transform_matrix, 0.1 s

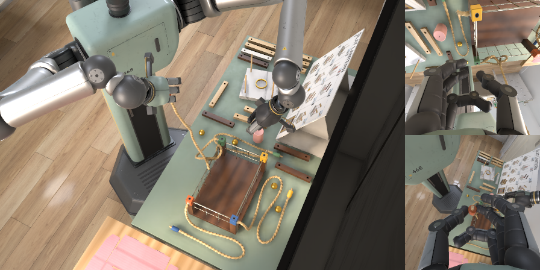R 362 -29 490, -36 52 -77, 62 75 22, 11, tips 0 -15 145, 23 24 147, 0 13 148, -23 -21 97. L 464 201 231, -36 -29 -89, 38 -91 14, 15, tips 0 16 145, 23 -20 147, 0 -16 147, -23 22 98. Base. Camera 1058 -305 1442, -46 25 -85, 55 83 -6
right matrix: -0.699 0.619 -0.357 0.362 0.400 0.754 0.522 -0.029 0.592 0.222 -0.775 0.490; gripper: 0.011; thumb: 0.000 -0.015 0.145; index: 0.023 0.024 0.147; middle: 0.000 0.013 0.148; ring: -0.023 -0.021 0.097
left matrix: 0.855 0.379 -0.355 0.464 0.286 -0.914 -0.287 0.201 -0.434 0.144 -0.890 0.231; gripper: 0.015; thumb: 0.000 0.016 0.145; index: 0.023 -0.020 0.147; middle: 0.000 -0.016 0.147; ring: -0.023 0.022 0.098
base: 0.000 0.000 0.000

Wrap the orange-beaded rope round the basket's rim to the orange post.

right matrix: -0.629 0.689 -0.360 0.381 0.429 0.694 0.578 -0.041 0.649 0.209 -0.732 0.489; gripper: 0.000; thumb: 0.000 -0.009 0.142; index: 0.023 0.025 0.147; middle: 0.000 0.005 0.145; ring: -0.023 -0.021 0.098
left matrix: 0.855 0.379 -0.355 0.464 0.286 -0.914 -0.287 0.202 -0.433 0.143 -0.890 0.231; gripper: 0.014; index: 0.023 -0.019 0.147
